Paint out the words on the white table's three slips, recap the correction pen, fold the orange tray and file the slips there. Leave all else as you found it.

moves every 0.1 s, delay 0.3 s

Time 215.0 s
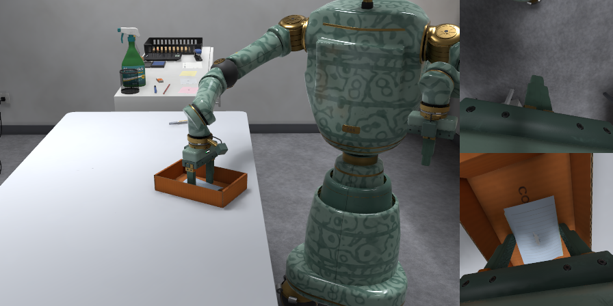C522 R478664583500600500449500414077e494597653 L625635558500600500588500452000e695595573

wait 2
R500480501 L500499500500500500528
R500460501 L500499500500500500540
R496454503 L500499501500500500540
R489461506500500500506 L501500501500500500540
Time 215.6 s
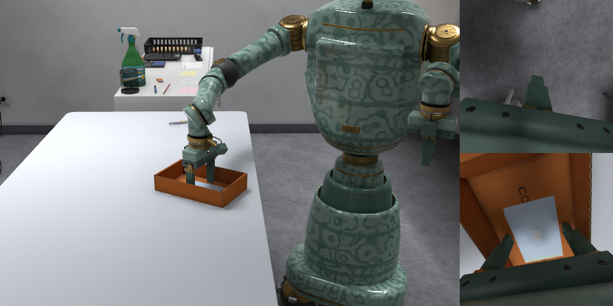C522 R478661583500600500449500414086e493596654 L625635558500600500588500452014e695595573

R477471512 L500500501500500500528
R467480518500500500507 L500500501500500500529
R461484522
R460486522500500500505
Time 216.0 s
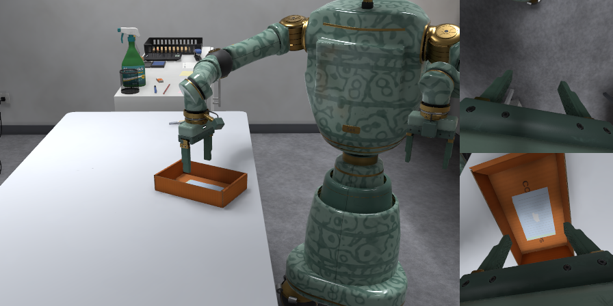C522 R473644586500600500449500414092e488589657 L625635558500600500588500452082e695595573

R460487522
R460486522500500500506
R460486522 L500499500
R463487521
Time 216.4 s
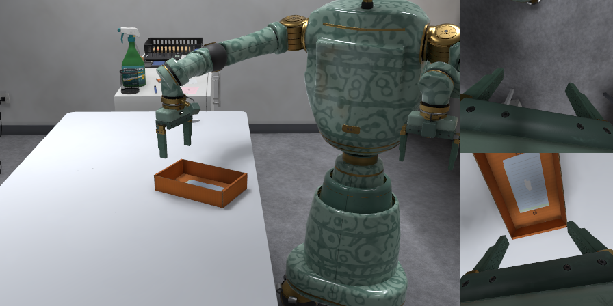C522 R458639594500600500449500414104e485586662 L625635558500600500588500452110e695595573

R478492513
R493497504
hold
hold
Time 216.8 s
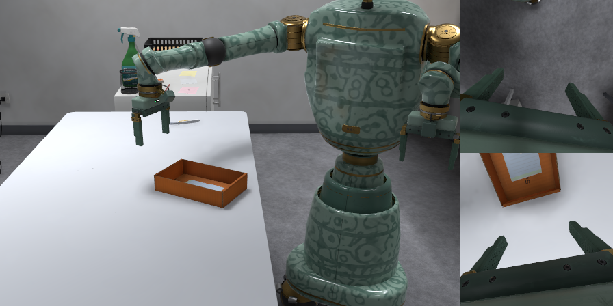C522 R442633604501600500449500414110e484582663 L625635558500600500588500452110e694595573

hold
hold
hold
hold
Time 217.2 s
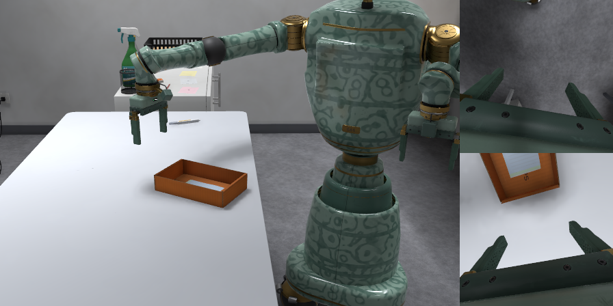C522 R441633604500600500449500414110e484581663 L625635558500600500588500452110e694595573

hold
hold
hold
hold
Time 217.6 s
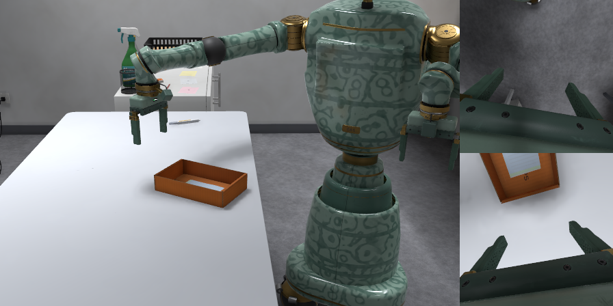C522 R441633604500600500449500414110e484581663 L625635558500600500588500452110e694595573

hold
hold
hold
hold
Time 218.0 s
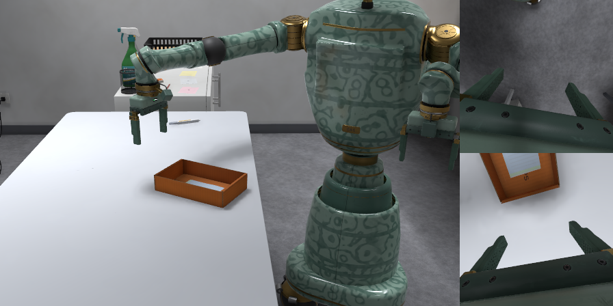C522 R441633604500600500449500414110e484581663 L625635558500600500588500452110e694595573

done
